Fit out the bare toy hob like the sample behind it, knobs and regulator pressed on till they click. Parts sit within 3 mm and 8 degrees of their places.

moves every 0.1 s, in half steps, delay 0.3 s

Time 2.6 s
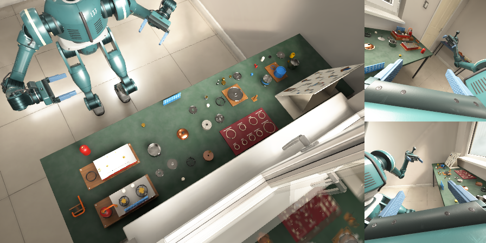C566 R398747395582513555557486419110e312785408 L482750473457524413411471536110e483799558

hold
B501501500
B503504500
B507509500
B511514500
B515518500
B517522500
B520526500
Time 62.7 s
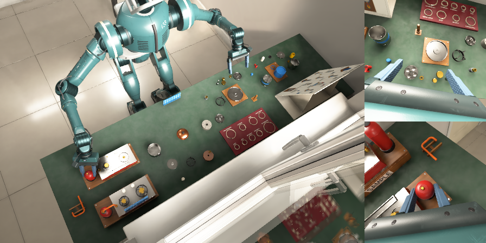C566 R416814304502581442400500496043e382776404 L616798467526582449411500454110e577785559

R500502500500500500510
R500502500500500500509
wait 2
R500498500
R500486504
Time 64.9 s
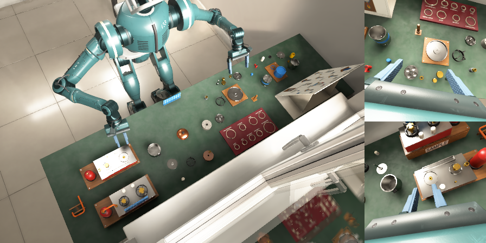C566 R458800344524581446409500459033e379774406 L616798467526582449411500454110e577785559

R588498574500474500500
R588498576502474499500
R587498576500476500500
R587500576500476500500
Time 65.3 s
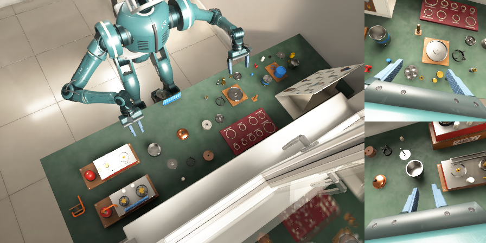C566 R476799360533581452418500442033e388781402 L616798467526582449411500454110e577785559

R588502574500474500500
R588502574502474499500
R587502576502474499500
R587504576500476500500
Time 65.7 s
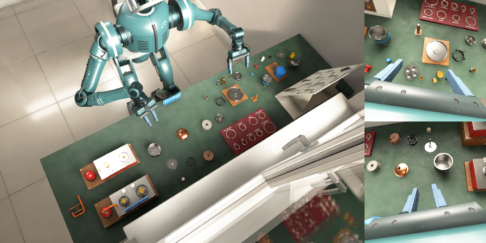C566 R494799376541581459430500429033e403788399 L616798467526582449411500454110e577785559

R587506576500476500500e589520507
R588506574500474500500e588518509
R586508575500474500500e583512512
R586510575500474500500
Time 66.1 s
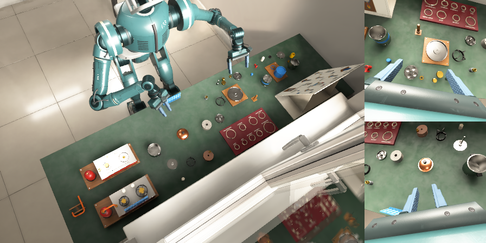C566 R513800391548582467444500417033e420792397 L616797467526582449411500454110e577785559

R587512576500474500500
R588514574502476499500
R587518572502476499500
R586522570500474500500
